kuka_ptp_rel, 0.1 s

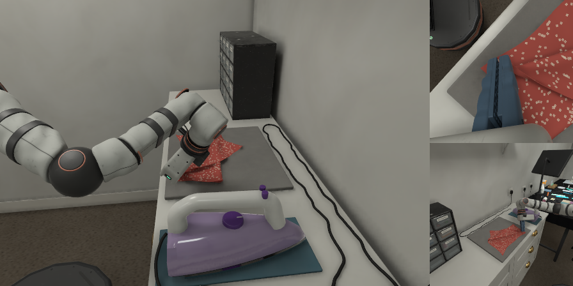R joints 15 66 88 100 -103 82, 387 -372 41, 0 56 -83, 97 21 15, 1. Torso joints 674. Camera -26 -838 459, 68 55 -48, 62 -78 -1

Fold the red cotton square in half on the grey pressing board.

PTP_REL {A1 -0.42, A2 0.23, A3 0.02, A4 0.23, A5 0.33, A6 -0.18}
GRIP(12.6)
